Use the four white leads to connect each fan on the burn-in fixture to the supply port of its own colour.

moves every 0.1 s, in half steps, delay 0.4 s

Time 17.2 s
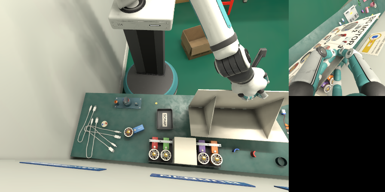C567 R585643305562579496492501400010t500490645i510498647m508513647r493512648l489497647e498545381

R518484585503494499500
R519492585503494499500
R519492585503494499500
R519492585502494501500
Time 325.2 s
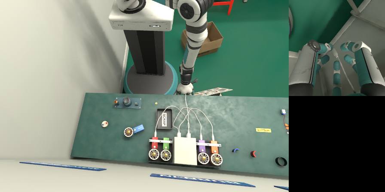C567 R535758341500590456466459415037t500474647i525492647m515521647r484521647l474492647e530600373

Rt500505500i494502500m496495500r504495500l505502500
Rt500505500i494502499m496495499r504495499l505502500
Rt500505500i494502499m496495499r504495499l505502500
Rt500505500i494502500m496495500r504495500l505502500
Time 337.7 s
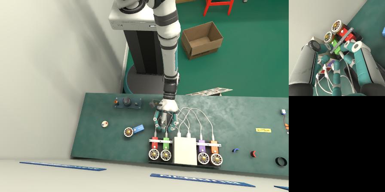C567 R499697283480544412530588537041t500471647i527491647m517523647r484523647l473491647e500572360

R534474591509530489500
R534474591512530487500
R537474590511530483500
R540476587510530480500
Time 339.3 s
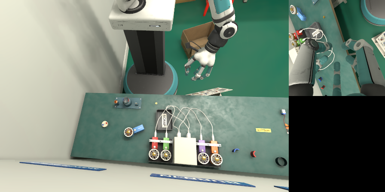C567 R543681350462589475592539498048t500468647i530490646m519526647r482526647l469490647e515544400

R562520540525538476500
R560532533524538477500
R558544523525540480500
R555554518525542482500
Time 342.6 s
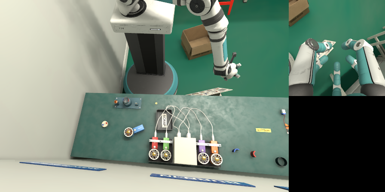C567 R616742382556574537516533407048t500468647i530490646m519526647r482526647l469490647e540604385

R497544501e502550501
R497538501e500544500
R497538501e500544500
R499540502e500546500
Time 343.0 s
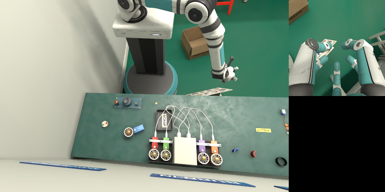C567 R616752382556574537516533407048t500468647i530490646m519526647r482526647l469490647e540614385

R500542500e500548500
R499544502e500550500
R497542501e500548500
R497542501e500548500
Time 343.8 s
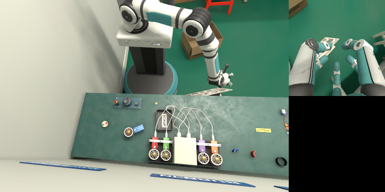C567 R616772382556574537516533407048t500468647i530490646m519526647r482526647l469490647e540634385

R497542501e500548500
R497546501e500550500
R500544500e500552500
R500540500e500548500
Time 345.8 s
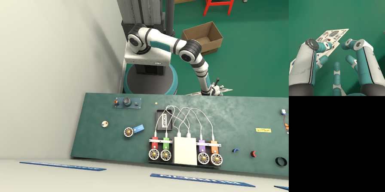C567 R616822382556574537516533407048t500468647i530490646m519526647r482526647l469490647e540685385

R498532499e500538500
R500526500e500532500
R500520500e500526500
R499512502
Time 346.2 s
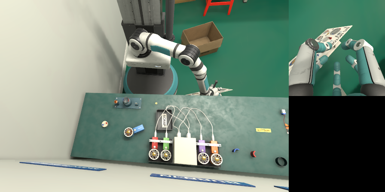C567 R616830382556574537516533407048t500468647i530490646m519526647r482526647l469490647e540692385

R497506501
hold
hold
hold
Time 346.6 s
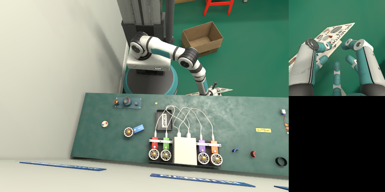C567 R616835382556574537516533407048t500468647i530490646m519526647r482526647l469490647e540699385

R499516504
R497534507
R494542509
R493540506
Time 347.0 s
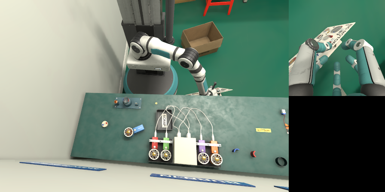C567 R616836382556574537516533407048t500468647i530490646m519526647r482526647l469490647e540699385

R494536504
R495526502
R497514501
hold
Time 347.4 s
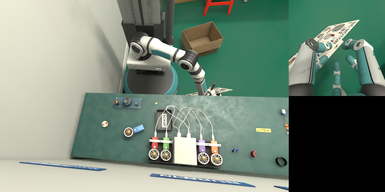C567 R615843383556574537517533407048t500468647i530490646m519526647r482526647l469490647e540704385

hold
R497498501
R497500503
R498512510
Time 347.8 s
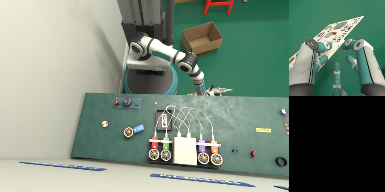C567 R615848384556574537516533407048t500468647i530490646m519526647r482526647l469490647e540710385

R499526519
R497534523500498500500
R497534525
R498530521
R498524516
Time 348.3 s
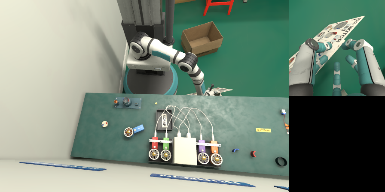C567 R614849384556574537516533407048t500468647i530490646m519526647r482526647l469490647e541711386

R499512508
hold
hold
hold
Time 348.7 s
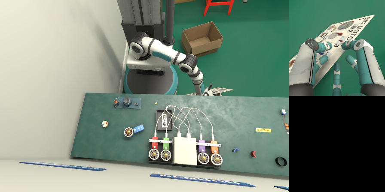C567 R614857389555574537517534407048t500468647i530490646m519526647r482526647l469490647e542717388

hold
Rt500503500i497501500m498497500r502496500l504501500
Rt500505500i496502500m497496500r503495500l505502500
Rt500505500i496502500m497496500l505502500
Rt500505500i495502500m497496500r504495500l505502500
Rt500505500i495501500m497495500r504495500l505502500
Rt500505500i495501500m497495500r504495500l505501500
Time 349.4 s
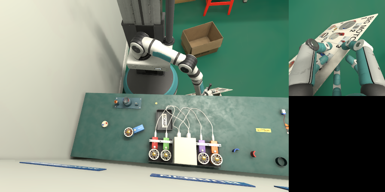C567 R614858390555574537517533407043t500470647i528491647m517524647r483523647l472491647e542719388

Rt500505500i495501500m497495500r504495500l505502500
Rt500505500i495502500m496495500r504495500l506502500
Rt500505500i495502500m496495500r504495500l506502500
Rt500505500i495502500m496495499r504495499l506502499
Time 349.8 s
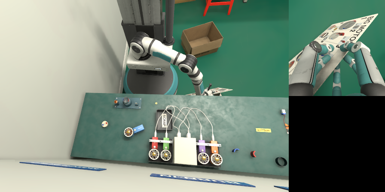C567 R614858390555574537517533407032t500476647i524492647m515520647r486519647l477493647e542719388

Rt500505500i495502500m499499499r504494499l506502499
R500498500t500505500i495502500m500500499r501498499l506502500
Rt500505500i495502500l505502500
Rt500505500i494502500l506503499
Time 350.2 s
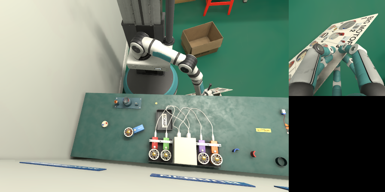C567 R614858390555574537517533407018t500483647i518494647m511515648r491513648l484494647e542719388

Rt500505500i494502500r500499499l507503499
Rt500506499i494502499l508503500
Rt500506499i492502501l509503501
Rt500504497i492501497m498495498r503494497l508503496
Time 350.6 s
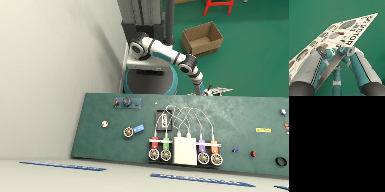C567 R614858390555574537517533407015t500488647i513496647m511515647r492513648l488495648e542719388

R498500499t500504496i493501494m497494497l507502493
Rt500505496
Rt500504497r503494497l506503494
R501498498t500504498i494501497
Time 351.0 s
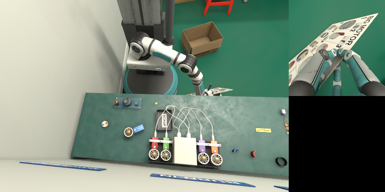C567 R614858390555574537517534407014t500490648i510498650m511516647r491514648l490497651e542719388

Ri494501497l506503496
R499498497i495501497
hold
Rt500503498
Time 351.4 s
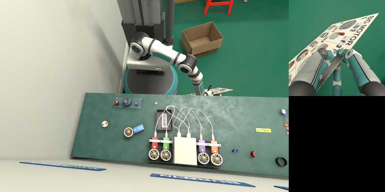C567 R614859390555574537517534407012t500491646i509498647m510515646r492513647l490497648e542719388

R501498498m498496498
Rl505504496
R499498497
R499500497l505504497
Ri495502497
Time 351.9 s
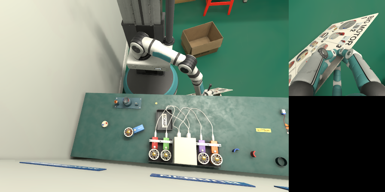C567 R614859389555574537517534407012t500490646i509498647m510515646r493512647l490496648e541720388

hold
R501500498t500503498i496502497
Rl504504497
Rl504505497
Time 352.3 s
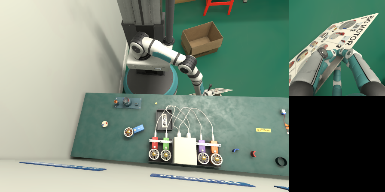C567 R614859389555574537517534407012t500490646i509498647m510514646r493512647l490496647e541720388

Rt500503498
Ri496502498
hold
Rl503505497
R498496506498500499500t500502498
R497494512496500499500
R497490518493500497500
R495486522491502496500
R495484528488500497500
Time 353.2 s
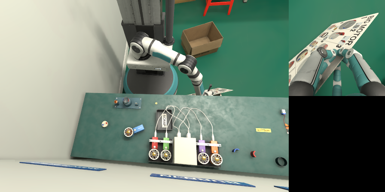C567 R614859389556574537517534407012t500490646i509498647m509514646r493512647l490496647e541720388

R494482532486500497500l503505498
R494480536486500497500
R492480540484500498500
R492480542482500497500
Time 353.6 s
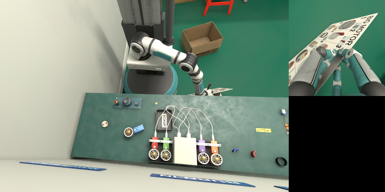C567 R614857392557575533517529406012t500490645i509498646m509515646r493512647l490497647e543716390

R491480544482500497500
R491472544482500497500
R491458544482498497500i497502498
R494446526
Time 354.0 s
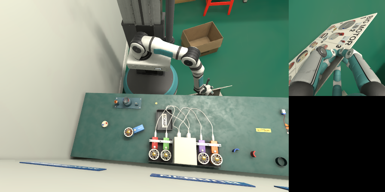C567 R612854399558577525518518403012t500490645i509498646m509515646r493512647l489497647e546708396

R499438502500500500500
R502446484506502500500
R503460475511500500500
R503470475510500502500i497503498
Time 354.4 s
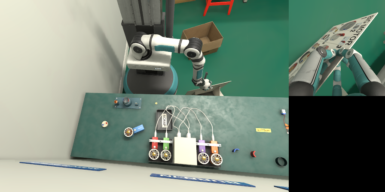C567 R610848408560579515518504402012t500490645i509498646m509514646r492513647l489497647e550699406

R505474478508500501500
R503480482506500500500
R502484486504500501500
R501490492
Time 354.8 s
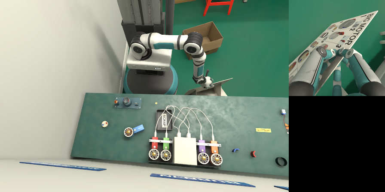C567 R611837407560578517518508402012t500490645i509498646m509514646r492513647l489497647e547690405

Rl504504497
R498496499
hold
hold
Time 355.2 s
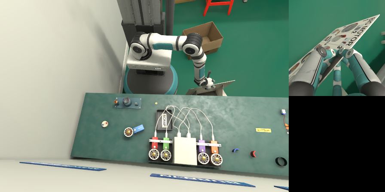C567 R612833403559578521518512402012t500490645i509499646m509514646r492513647l489497647e545687401

hold
hold
R500494500
R500488500
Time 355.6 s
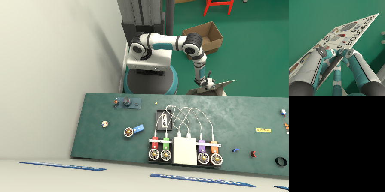C567 R612833402559578521518513402012t500490645i509499646m509514646r492513647l489497647e545687401

R497480501e498486499
R497474501e501478498
R500468500e501474498
R500464500e501468498
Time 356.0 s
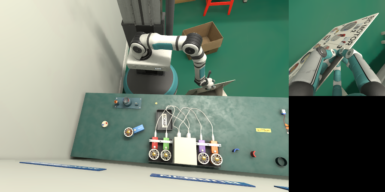C567 R612833402559578521518513402012t500490645i509499646m509514646r493513647l489498647e545687401

R497458501e501462498
R498450499l504503497e501456498
R498446499e498452499
R500446500e498452499
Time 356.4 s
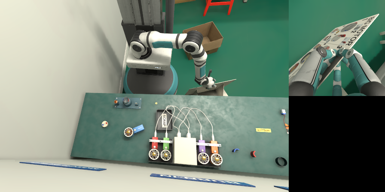C567 R612828402559578521518513402012t500490645i509499646m509514646r493513647l489497647e545682401

R499450502e500456500
R497452501e500458500
R497458501l505503498e501462498
R498456499e501462498
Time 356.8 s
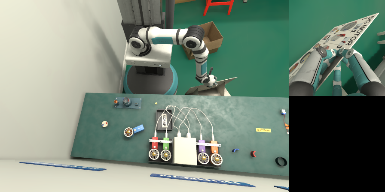C567 R612818402559578521518513402012t500490645i509499646m509514646r493513647l489497647e545672401

R500454500e501460498
R499452502e501458498
R497454501t500501499e501458498
R498452499e501458498
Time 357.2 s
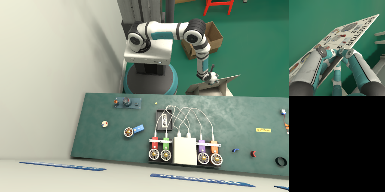C567 R612807402559578521518513402012t500490645i509499646m509514646r493513647l489497647e545660401

R498452499e501458498
R499450502t500502499e500456500
R497454501e500460500
R498456499e501462498
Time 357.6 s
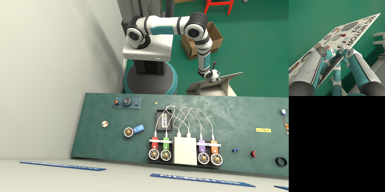C567 R612798402559578521518513402012t500490645i509499646m509514646r493513647l490497647e545652401

R498454499e501460498
R500450500e500456500
R499454502e500460500
R497460501e501466498
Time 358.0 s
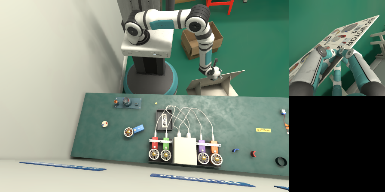C567 R612788402559578521518513402012t500489645i509499646m509514646r493513647l490497647e545642401

R497462501e501466498
R498460499e501464498
R500454500e501460498
R498452499e501458498
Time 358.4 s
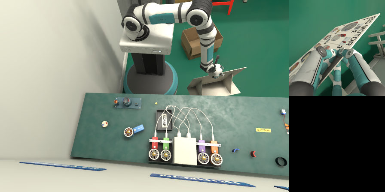C567 R612778402559578521518513402012t500490645i509499646m509514646r493513647l490497647e545631401

R497452501l505503497e500458500
R497456501e500462500
R499458502e501464498
R497454501e501460498
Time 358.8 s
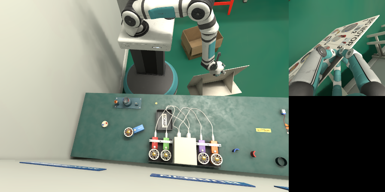C567 R612771402559578521518513402012t500490645i509499646m509514646r493513647l490497647e545625401

R498450499e501456498
R498450499e501456498
R499452502e501458498
R499452502e500458500
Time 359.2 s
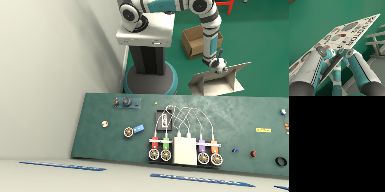C567 R612761402559578521518513402012t500490645i509499646m509514646r493513647l490497647e545615401

R497458501e501462498
R497456501e501462498
R498454499e501460498
R498454499e501460498
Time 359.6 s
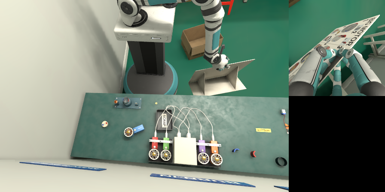C567 R612751402559578521518513402012t500490645i509499646m509514646r493513647l490497647e545605401

R497458501e501464498
R497464501e501468498
R497470501e503474499
R498476499e501480498
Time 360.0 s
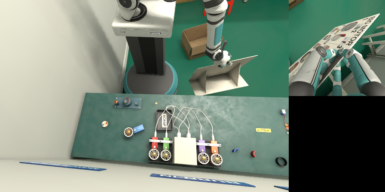C567 R612742402559578521518513402012t500490645i509499646m509514646r493513647l490497647e545596401

R500482500e501488498
R497488501
hold
hold
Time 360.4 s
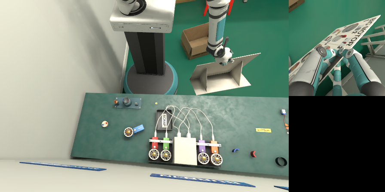C567 R612734402559578521518513402012t500490645i509499646m509514646r493513647l490497647e545588401

hold
Ri496502498
hold
R500494500502498501500
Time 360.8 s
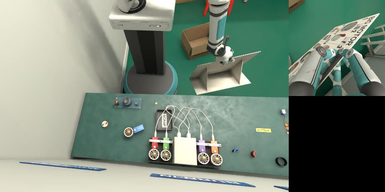C567 R612733402559578521518513402012t500490645i509499646m509514646r493513647l490497647e545587401

R499484502
R497472501502500501500
R496460505501500503500
R496452505501500503500
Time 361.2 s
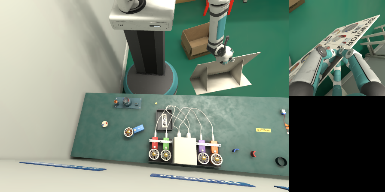C567 R612733402559578521518513402012t500489645i509498647m509514646r493513647l490497647e545587401

R498442506503498503500
R497436507503498503500
R497426507501498503500
R496420509500498504500
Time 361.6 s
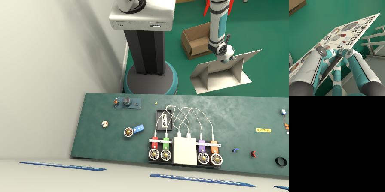C567 R612728403558579522518514403012t500489645i509498647m509514646r493513647l490497647e544582401

R496414509
R497412512499498502500
R497412512497498501500
R496412509497500501500
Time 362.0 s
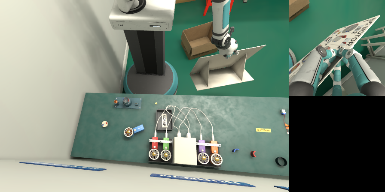C567 R611713404555580524519516403012t500489645i509498647m509514646r493513647l490497647e538567405

R496412509496500500500
R496412511494500500500
R496412511494500500500
R496412511493500497500i497502498
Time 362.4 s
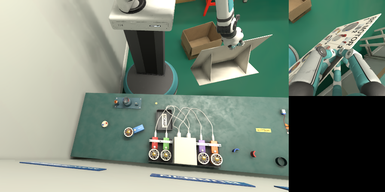C567 R611697406554581524520515403012t500489645i509498647m509514646r493513647l490497647e531556408

R496412511493500495500
R496412509491500494500
R496412509491500494500
R493414506492502493500
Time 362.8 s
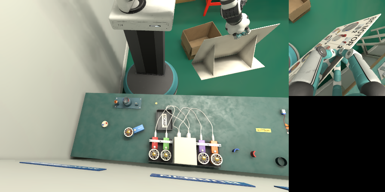C567 R611678408554582520519511403012t500489645i509498647m509514646r493513647l490497647e520543414

R490420487494504493500
R487426467496504494500
R483442446497506497500l505503497
R481458430499508497500
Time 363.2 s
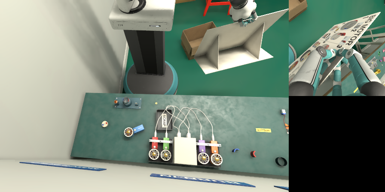C567 R610659410557581515520505402012t500489645i509498646m509514646r492513647l490497647e508533420

R479466423501508498500
R478466420500506500500
R479466423500506500500
R479466423500506500500
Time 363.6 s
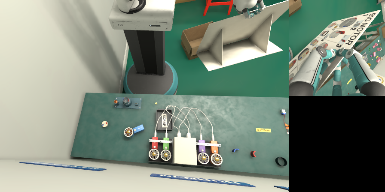C567 R608644404561579510516500401012t500489645i509498646m509515646r492513647l490497647e496528422

R479468423498506499500
R479468423497506501500
R478474422499508502500
R478482420499508502500
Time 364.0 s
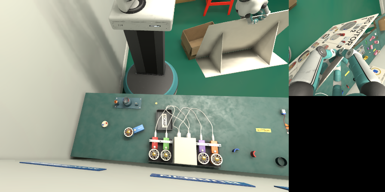C567 R604637386562578508511501401012t500489645i509499646m509515646r492513647l490497647e492527419

R479490418499508502500
R479496418497508501500
R479500418498508499500
R477500417500508500500
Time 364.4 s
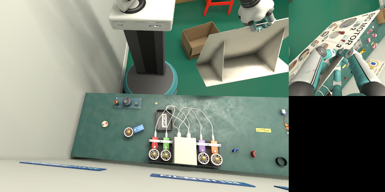C567 R600631369561579504506501400012t500489645i509498646m509515646r492513647l490497647e490527415

R477500417500506500500
R478502420498506499500
R478502420498506499500
R478502420498506499500
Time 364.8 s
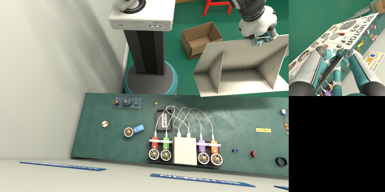C567 R596631348561579500500500400012t500489645i509499646m509515646r492513647l490497647e492530407

R479504425
R482510432498504499500
R485522451
R490534472498502499500
